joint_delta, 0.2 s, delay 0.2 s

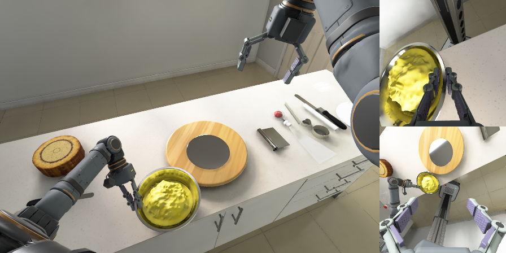R joints 104 -21 9 18 -113 14, 599 53 1420, -11 18 -98, 23 -95 -20, 106. L joints 2 38 73 71 -107 18, 333 342 972, -35 -59 -73, -52 77 -37, 15. Torso joints 939. Camera 127 38 1676, 65 29 -70, 41 -91 0

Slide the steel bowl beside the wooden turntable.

R319512613776516245500 L500493501491504501485 T501
